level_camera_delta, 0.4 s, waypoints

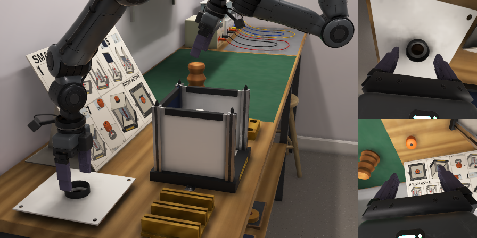R 63 338 1471, -36 93 10, -29 -1 -96, 94. L -253 541 1008, 0 100 0, 30 0 95, 84. Base. Camera 606, 0 36 93, 100 1 0

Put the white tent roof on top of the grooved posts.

R500500500 L501529501500500500460 B500500500
